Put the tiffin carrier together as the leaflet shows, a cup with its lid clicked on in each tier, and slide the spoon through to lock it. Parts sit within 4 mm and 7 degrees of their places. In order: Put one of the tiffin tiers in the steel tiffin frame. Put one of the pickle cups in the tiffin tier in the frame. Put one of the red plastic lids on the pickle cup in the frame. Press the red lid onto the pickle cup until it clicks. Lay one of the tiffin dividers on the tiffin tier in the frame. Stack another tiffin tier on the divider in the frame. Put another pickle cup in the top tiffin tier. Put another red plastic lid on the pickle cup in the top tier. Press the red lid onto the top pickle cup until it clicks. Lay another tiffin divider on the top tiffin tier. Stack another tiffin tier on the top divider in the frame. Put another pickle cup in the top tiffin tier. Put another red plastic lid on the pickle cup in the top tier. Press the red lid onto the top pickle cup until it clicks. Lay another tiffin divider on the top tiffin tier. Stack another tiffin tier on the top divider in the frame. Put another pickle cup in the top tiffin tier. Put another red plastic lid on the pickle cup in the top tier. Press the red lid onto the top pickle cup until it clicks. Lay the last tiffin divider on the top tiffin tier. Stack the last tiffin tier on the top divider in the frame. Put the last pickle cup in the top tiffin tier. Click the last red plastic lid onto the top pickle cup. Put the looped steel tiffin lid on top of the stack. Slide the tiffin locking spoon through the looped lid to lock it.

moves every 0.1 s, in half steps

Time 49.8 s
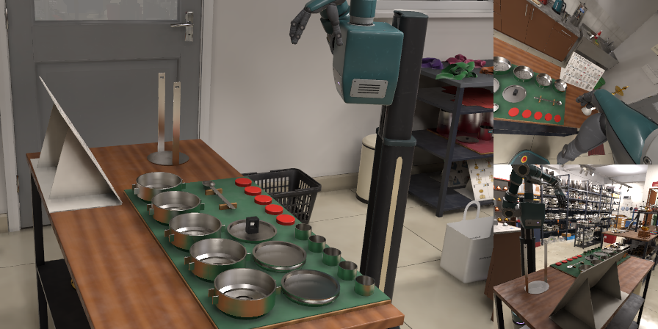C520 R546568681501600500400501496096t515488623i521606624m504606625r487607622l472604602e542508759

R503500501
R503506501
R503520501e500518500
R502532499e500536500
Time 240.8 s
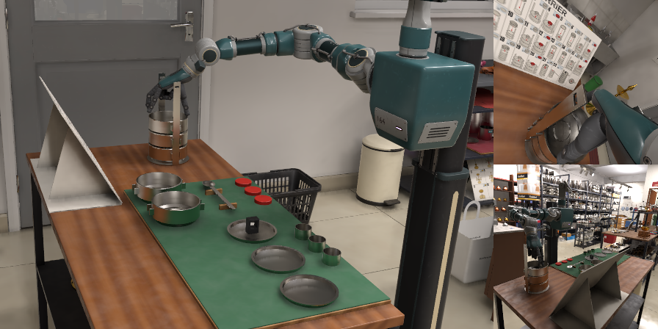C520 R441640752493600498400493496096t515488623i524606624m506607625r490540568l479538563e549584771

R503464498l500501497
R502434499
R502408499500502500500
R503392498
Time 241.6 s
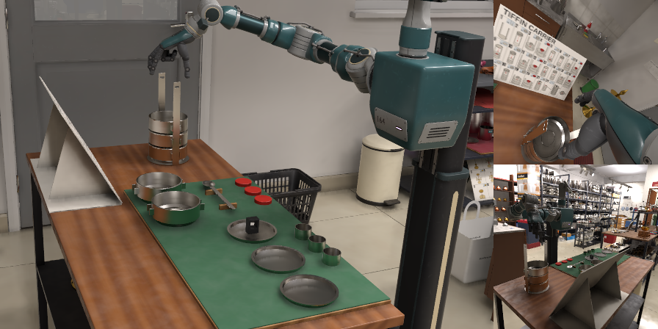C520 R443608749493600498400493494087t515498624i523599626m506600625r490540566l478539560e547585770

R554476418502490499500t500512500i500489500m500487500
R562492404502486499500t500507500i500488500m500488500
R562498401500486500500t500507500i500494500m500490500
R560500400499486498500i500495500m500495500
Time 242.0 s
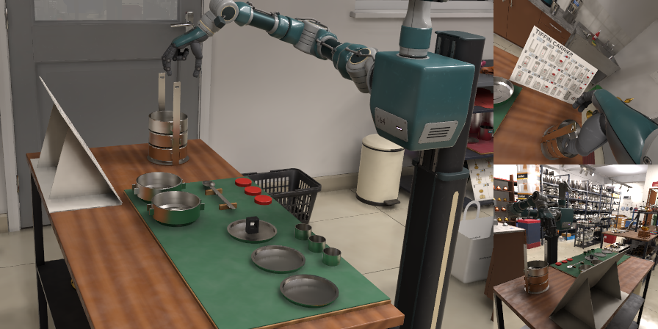C520 R455605730493600499401493486060t515510624i523585625m506584625r490540566l478539560e552581772

R557504399499486498500t500503500i500499500m500499500
R556510398499486498500t500512500i500494500m500496500r500501498l501500498
R557516399499486498500t500502500i500499500m500499500r500501500l500500499
R555522400499486498500t500498500i500499500r500500501
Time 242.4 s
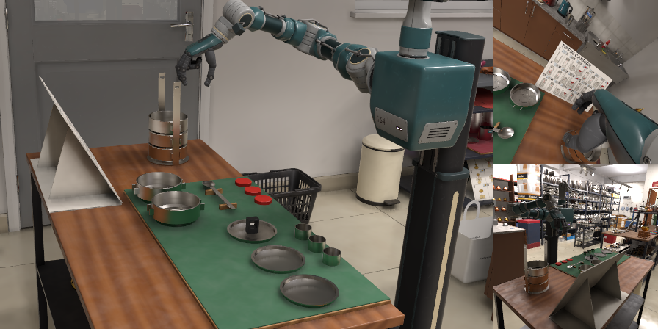C520 R467607709494600499403494476047t515518624i523581625m506580625r490540565l479539559e551582772

R553528400499486498500l500500501
R550530399499486498500
R551530401502486499500
R551530401502486499500t500499500
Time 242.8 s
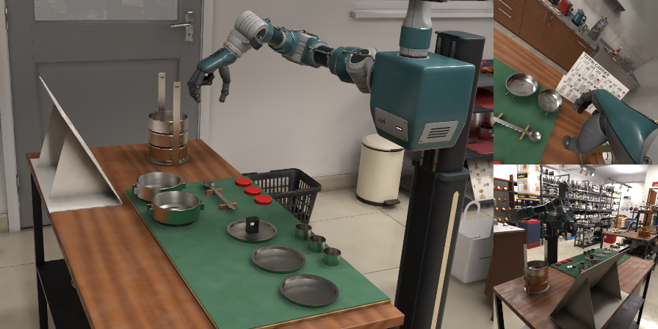C520 R478614689496600499406495466053t515513624i523581625m506582625r490540566l478539560e541591767

R550530399500486500500e441548458
R550532399499488498500e438550450
R553532400499488498500
R553534400499486498500
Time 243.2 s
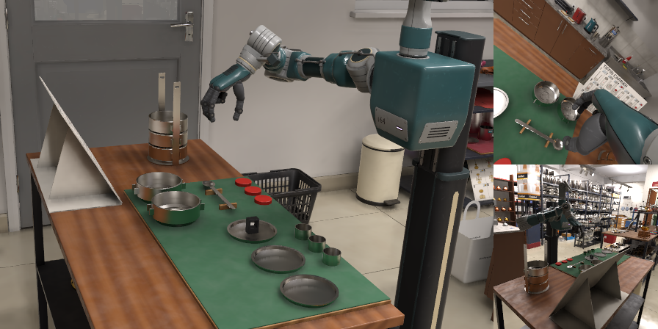C520 R488621668496600498410496458054t515512624i523581625m506582625r490540566l478539560e527603755

R551532401500486500500
R554530401502486499500
R556532402502486499500
R557532404500488500500
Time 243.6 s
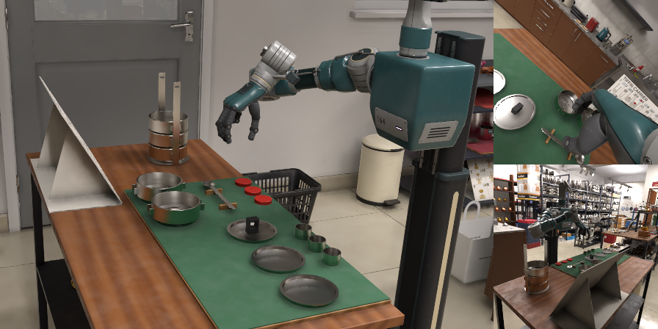C520 R499628647497600499414497448054t515512624i523581625m506582625r490540566l478539560e515614736

R558532406500488500500
R561532406500486500500e471532406
R564532407499486498500
R566530411499488498500
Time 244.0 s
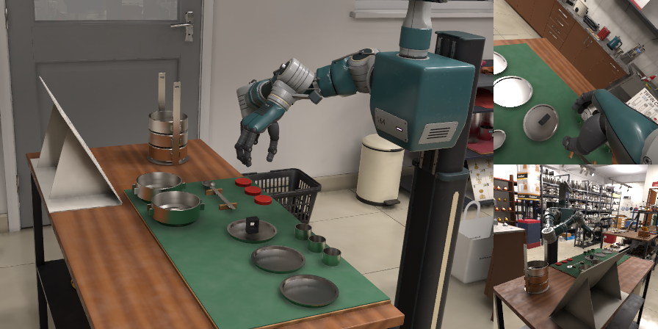C520 R511635627498600499420497440054t515512624i523581625m506582625r490540566l478539560e508621715

R570532413502488499500
R573532415502488499500
R577530418500486500500
R579530421500486500500e512520410
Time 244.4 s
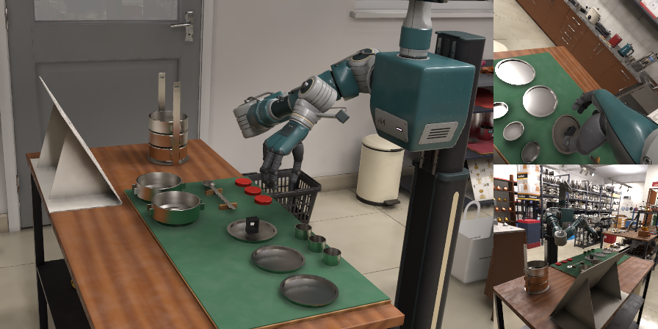C520 R526641609499600500425499433054t515512624i523581625m506582625r490540566l478539560e508628692

R581530425499488498500e517518411
R584530425499488498500e515504415
R588532428499488498500e506476415
R578538436500488500500e505470425
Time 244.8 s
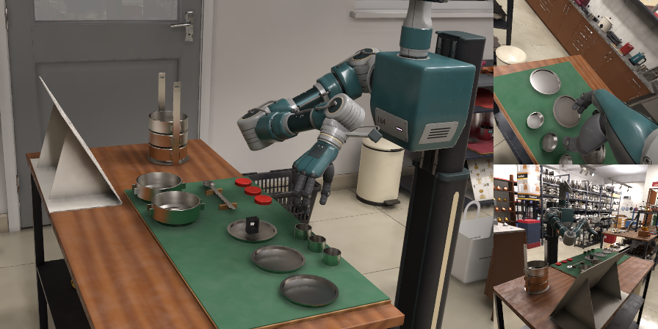C520 R544648594499600500432499427054t515512624i523581625m506582625r490540566l478539560e511627673

R563548449500492500500e516496444
R545554467499494498500e521520472
R528556481e518526494
R512546493
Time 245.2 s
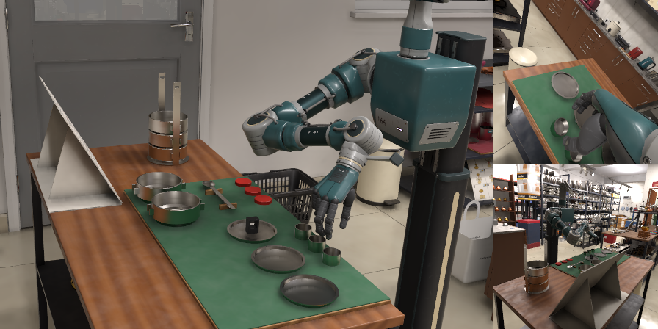C520 R554659586500600500435500424054t515512624i523581625m506582625r490540566l478539560e515629665

R505528497
R502514499
hold
hold
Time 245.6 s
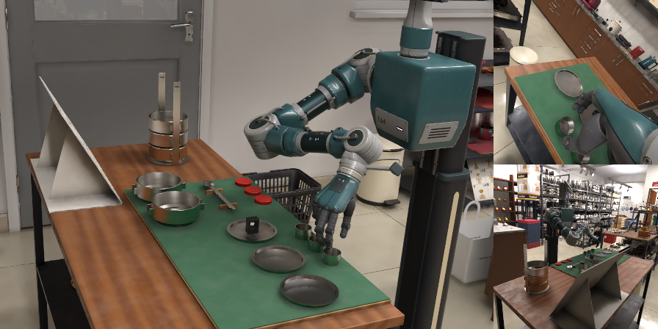C520 R554663585500600500435500424054t515512624i523581625m506582625r490540566l478539560e516631666

hold
hold
hold
R501500502
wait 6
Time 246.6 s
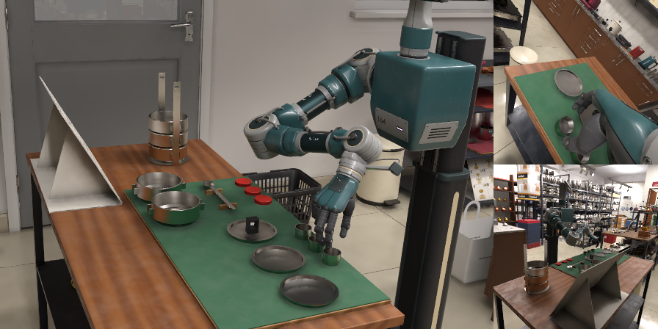C520 R554663586500600500435500424054t515512624i523581625m506582625r490540566l478539560e515631666

R502512499
R502526499
R502532499
R502530499
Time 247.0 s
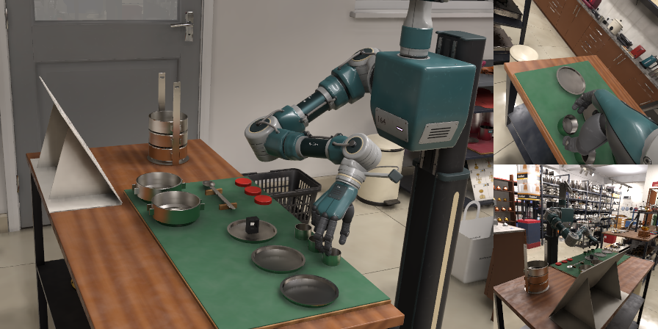C520 R554669586500600500435500424054t515512624i523581625m506582625r490540566l478539560e516633667

R500526500
R502522499
R503514501
hold
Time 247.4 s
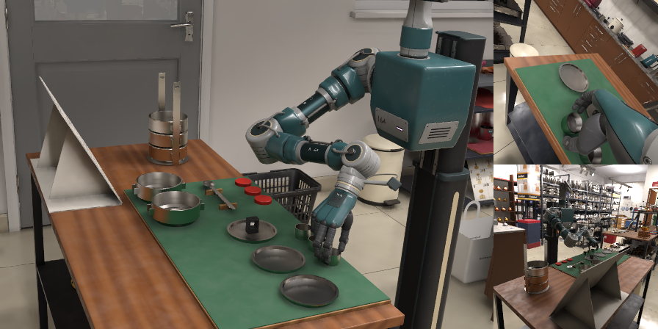C520 R554673586500600500435500424054t515512624i523581625m506582625r490540566l478539560e517635669

hold
Rt500503500i500497500m500497500
Rt500509500i500492500m500492500
Rt500502500i500499500m500498500
Rt500506500i500498500m500498500r500500499l501500499
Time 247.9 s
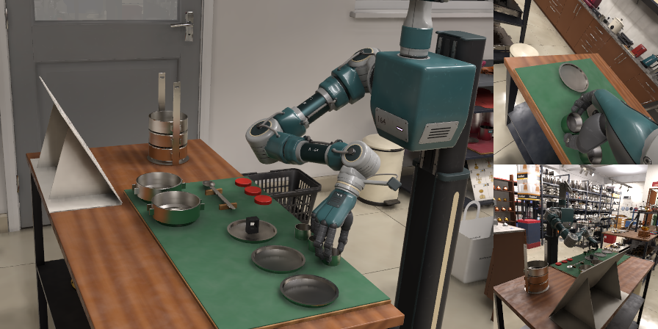C520 R554672586500600500435500424045t515517624i523577625m506577625r490540566l478539560e517635669

Rt500501500i500497500m500498500r500500499l501500500
Rt500504500i500495500m500495500r500501500
Rt500504500i500495500m500495500r500500501
Rt500501500i500499500m500498500
Rt500506499i500497499m500498499r500500499l500500499
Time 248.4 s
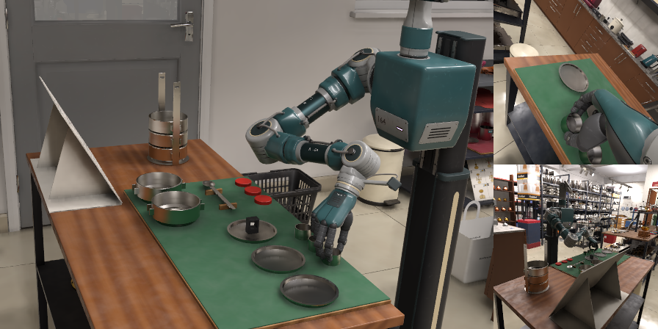C520 R554672586500600500435500424038t515520625i524573626m506573625r490540567l479539560e517635669

Rt501513497i500494498m500495498r500500497l500500497
Rt501517496i499493498m500493497
Rm500493498r500500497l501500497
Rt501516497i499492499m500491498r500500497
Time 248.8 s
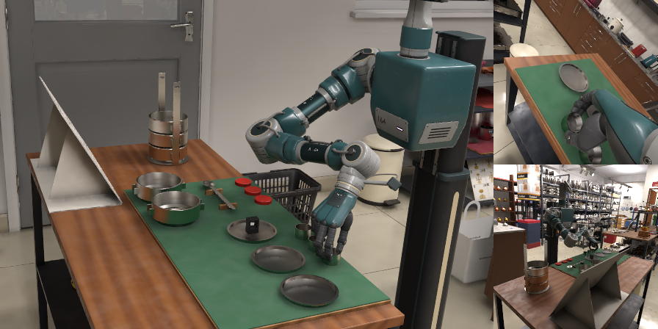C520 R554672586500600500435500424035t515522624i524572625m506573625r490540563l479539557e517635669

Rr500500497l501501498
Rr500500497l500500498
R502496499r500500497l500500498
R502476499
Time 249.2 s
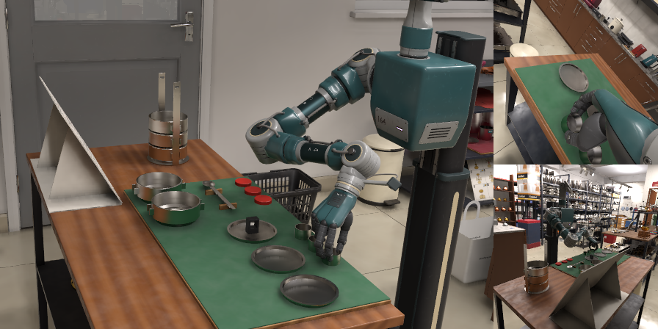C520 R554672586500600500435500424035t515522624i524571625m506573625r490540560l479540554e517635669

R500452500t501516496r500501498l500501498e488476488
R494426506e480462486
R482408513
R462414529500504500500r500501499l500501499
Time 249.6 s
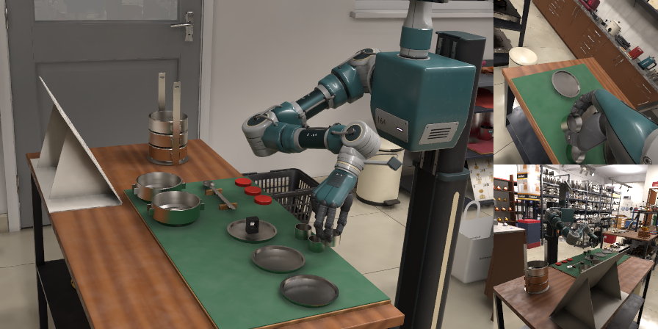C520 R552658587500600499435499424034t515522624i524571625m506573625r490541558l479541552e514628667

R438432545501506502500
R422452557501506502500
R417462565500508500500r499501499
R421468572502508499500e475472600
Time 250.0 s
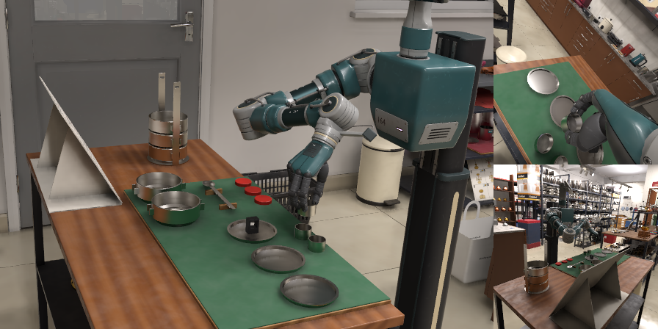C520 R536646598500600499432499427034t515522624i524571625m506573625r490542557l478541551e507622681

R425468574500508500500e482468603
R430468578501508502500e490470606
R434468581501508502500e498472608
R437466583500510500500e506470610
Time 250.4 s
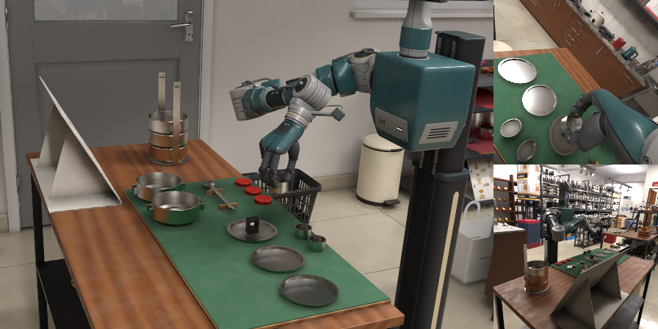C520 R520640615499600499427499431034t515522624i524571625m506573625r490542556l478542551e504616704

R439466586500510500500
R440466588502508499500
R442466587503508501500
R444466586501510502500
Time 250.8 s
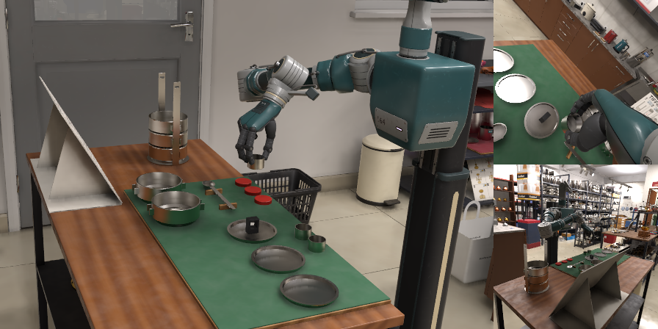C520 R507632634500600499423499436034t515522624i524571625m506573625r490542556l478542551e508609727

R445466588500510500500
R447466591502508499500
R447464591502508499500
R447464591501510502500
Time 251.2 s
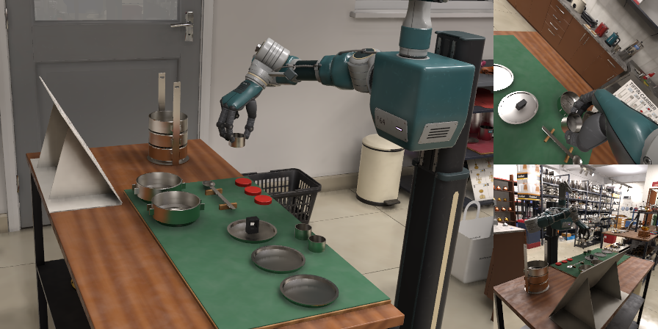C520 R495625653500600500419500441034t515522624i524571625m506573625r490542556l478542551e519602747

R448466593501510502500
R451466594500508500500
R452464593500508500500
R452464593501510502500
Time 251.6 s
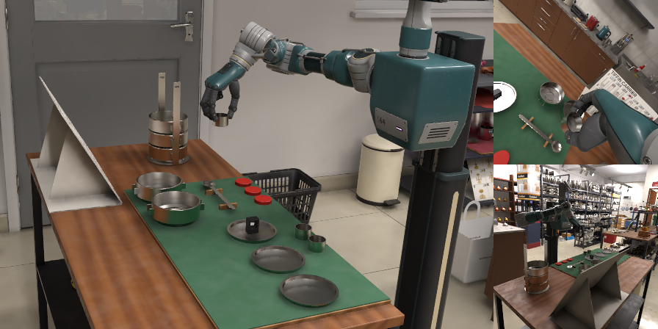C520 R484618673500600499415499447034t515522624i524571625m506573625r490542556l478542551e532595761

R452466593501510502500
R452466593500510500500
R452466593500510500500
R453466595500508500500
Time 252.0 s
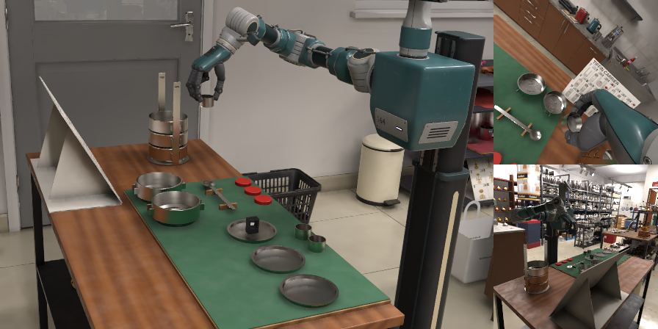C520 R473611693499600499412499453034t515522624i524571625m506573625r490542556l478542551e542589767

R453466595502508499500
R452470596503510501500
R452476596501510502500
R454484599501510502500
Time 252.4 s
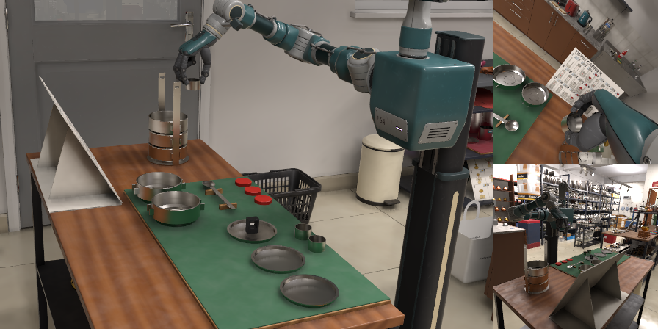C520 R462605713499600499409499459034t515522624i524571625m506573625r490542556l478542551e546587770

R454490599500510500500
R454494599500510500500
R453498597501508502500
R453500597501508502500
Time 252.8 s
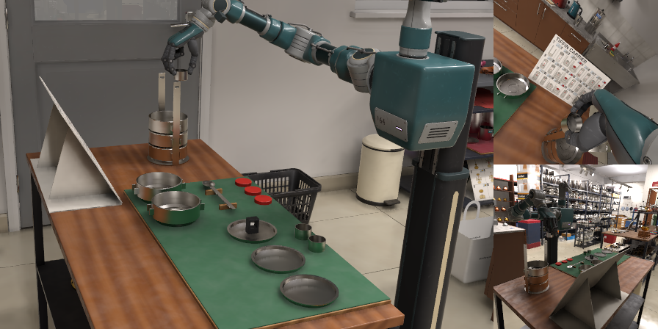C520 R451604735499600499406499465034t515522624i524571625m506573625r490542556l478542551e545587769

R453504595503510501500
R462522578503508501500
R473544557501506502500
R487568533
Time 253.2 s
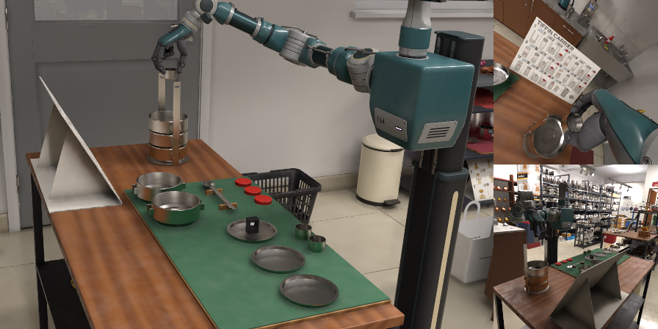C520 R442609752499600499405499470034t515522624i524571625m506573625r490542556l478542551e542589768

R496582514
R503588501
R503590498
R503590498500500500500
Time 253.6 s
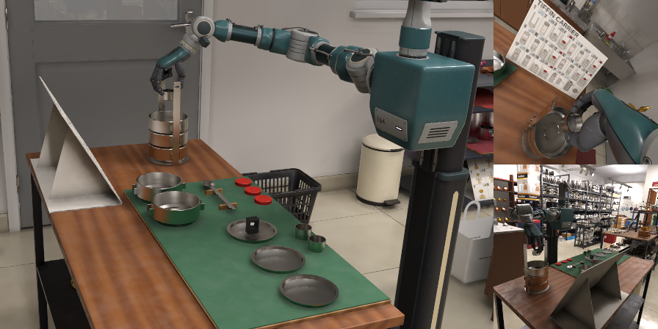C520 R441627754499600499404498471034t515522624i524571625m506573625r490542556l478542551e546587770

R502588499
R502574499
R503558498
R503536498
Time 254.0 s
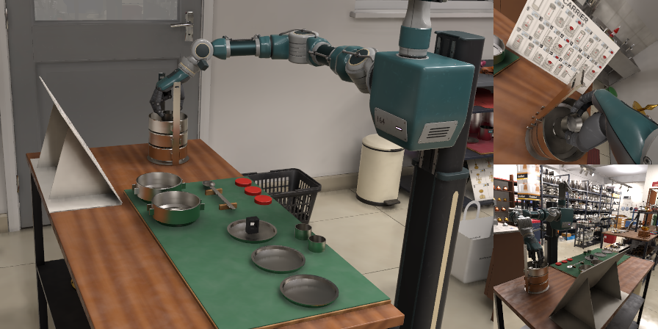C520 R441644754499600499404499471034t515522624i524571625m506573625r490542556l478542551e546588770

R503518498
hold
hold
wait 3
R503496498
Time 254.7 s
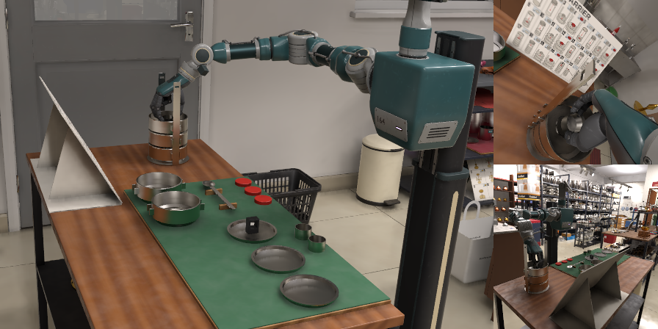C520 R441646754499600499404499471034t515522624i524571625m506573625r490542556l478542551e546588770

R504496495
hold
hold
R503498501
